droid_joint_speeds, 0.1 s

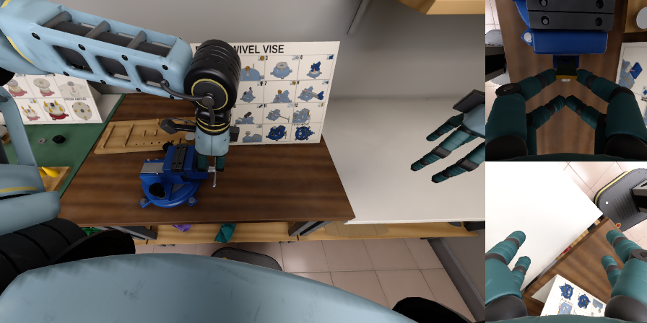R joints 133 76 -110 112 -73 106 71, 397 -349 180, 0 0 -100, -82 58 0, 96, tips 19 -56 131, 19 56 131, -19 56 131, -19 -57 131. L joints 128 38 -107 129 -68 89 96, 335 131 123, 6 19 -98, 97 20 10, 19, tips 19 18 130, 19 -17 131, -19 -7 127, -19 7 127. Torso joints 616. Base. Camera 123 13 454, 55 11 -83, 19 -98 0

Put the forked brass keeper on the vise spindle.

[0.00, -0.01, 0.00, 0.01, 0.00, 0.00, 0.01, 0.14, 0.000, 0.000, 0.000, 0.000, 0.000, 0.000, 0.000, 0.000, 0.000, 0.000, 0.000, 0.000, -0.05, 0.43, 0.03, 0.19, -0.06, -0.18, -0.19, 0.96, 0.000, 0.000, 0.000, 0.000, 0.000, 0.000, 0.000, 0.000, 0.000, 0.000, 0.000, 0.000, 0.000, 0.000, 0.000, 0.00]
